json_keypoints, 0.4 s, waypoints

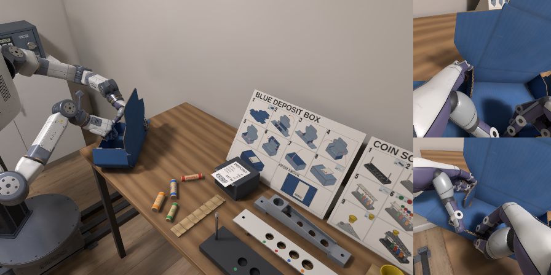R 507 34 827, -1 37 -93, 100 2 -1, 0, tips 15 37 123, 23 49 125, 5 51 121, -10 43 56, -22 42 51. L 573 80 831, 1 -80 -60, -99 -10 13, 96, tips 21 31 111, 20 -126 110, 4 -126 111, -13 -122 112, -29 -118 91. Base. Camera 962 -979 1553, -3 81 -58, 100 4 0
{"right": {"points": [508.3, -10.3, 939.0, 496.7, 33.7, 827.5, 516.7, 34.1, 827.4], "thumb": [14.9, 36.9, 123.5], "index": [23.3, 48.9, 124.8], "middle": [5.2, 50.7, 121.4], "ring": [-10.2, 42.6, 56.2], "little": [-22.1, 42.2, 51.3]}, "left": {"points": [572.1, 176.1, 903.5, 515.5, 74.5, 838.5, 629.9, 86.5, 823.5], "thumb": [20.9, 30.6, 111.2], "index": [19.5, -125.6, 110.3], "middle": [3.5, -126.3, 111.4], "ring": [-12.6, -122.3, 111.8], "little": [-28.6, -118.3, 90.8]}, "base": [0.0, 0.0, 0.000]}

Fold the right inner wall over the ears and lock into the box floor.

{"right": {"points": [509.2, -10.0, 937.7, 495.2, 33.9, 826.2, 520.2, 34.4, 826.1], "thumb": [15.6, 32.1, 123.7], "index": [26.7, 54.5, 125.5], "middle": [5.4, 55.5, 122.0], "ring": [-10.3, 42.8, 56.1], "little": [-21.7, 42.2, 51.3]}, "left": {"points": [572.4, 172.2, 898.0, 516.0, 71.4, 831.4, 630.7, 82.8, 818.2], "thumb": [15.5, 31.9, 109.6], "index": [20.5, -125.6, 110.3], "middle": [4.8, -127.0, 111.0], "ring": [-12.7, -122.5, 112.0], "little": [-28.2, -118.3, 90.7]}, "base": [-0.1, -0.1, 0.000]}
